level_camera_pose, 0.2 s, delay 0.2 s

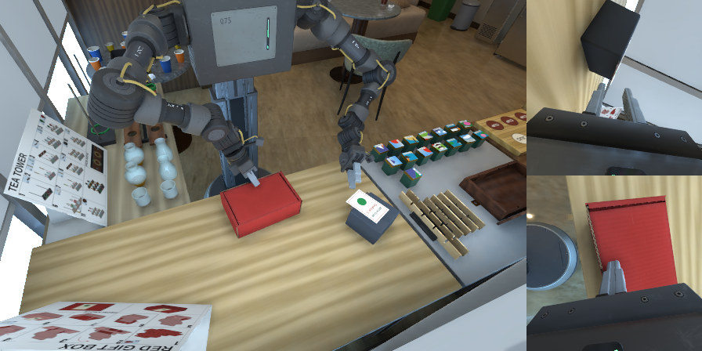R -23 702 601, 44 89 -11, 41 -31 -86, 0. L 320 700 600, -9 15 -98, 15 -97 -17, 32. Base. Camera 787, 0 74 67, 100 -1 0
R494676400544589489541469414000 L580675400491515402515403483032 B500500500

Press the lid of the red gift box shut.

R493672399543590490541471413000 L580676397
